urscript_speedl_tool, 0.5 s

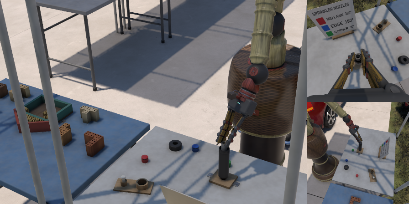R 216 1075 1476, -46 80 -38, -62 2 79, 20. Camera 2070, -3 52 86, 100 5 0

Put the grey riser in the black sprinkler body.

speedl(in_tool([0.000, 0.001, -0.002, 0.00, 0.00, 0.00]), a=5)
rq_move(173)
